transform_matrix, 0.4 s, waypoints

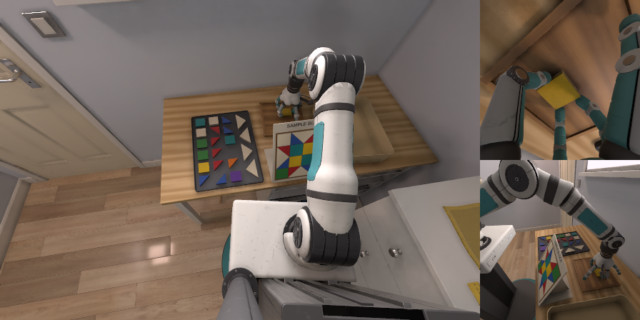R 715 -30 28, -1 0 -100, -11 99 0, 53, tips 0 -35 146, 107 -35 134, 20 28 146, -20 28 147, -107 -35 134. Base. Camera 7 189 818, 46 2 -89, 4 -100 0
matrix: -0.994 -0.106 -0.006 0.715 -0.106 0.994 0.004 -0.030 0.005 0.005 -1.000 0.028; gripper: 0.053; thumb: 0.000 -0.035 0.146; index: 0.107 -0.035 0.134; middle: 0.020 0.028 0.146; ring: -0.020 0.028 0.147; little: -0.107 -0.035 0.134
base: 0.000 0.000 0.000

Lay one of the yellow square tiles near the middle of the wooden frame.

matrix: -0.994 -0.106 -0.005 0.715 -0.106 0.994 0.004 -0.029 0.005 0.005 -1.000 0.024; gripper: 0.050; thumb: 0.000 -0.033 0.146; middle: 0.020 0.027 0.146; ring: -0.020 0.027 0.146
